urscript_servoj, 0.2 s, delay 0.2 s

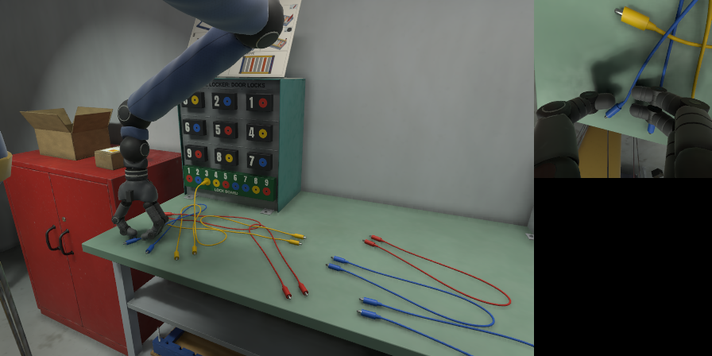R joints 85 7 -123 103 -60 -6 -103, 550 77 8, -10 -3 -99, 30 -95 0, 22, tips 0 -23 159, 15 21 160, -15 21 160. Torso joints 854. Base. Camera -42 -608 464, 86 40 -31, 42 -91 1
servoj([1.4832, 0.1212, -2.1393, 1.8009, -1.0453, -0.1102, -1.8010])
rq_move(218)
set_thumb([0.000, -0.023, 0.159])
set_index([0.015, 0.021, 0.160])
set_middle([-0.015, 0.021, 0.160])
set_torso([0.854])
set_base([0.000, 0.000, 0.0000])

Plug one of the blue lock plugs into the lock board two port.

servoj([1.5103, 0.1286, -2.1203, 1.8313, -1.0644, -0.0947, -1.7807])
set_base([0.000, 0.000, 0.0001])
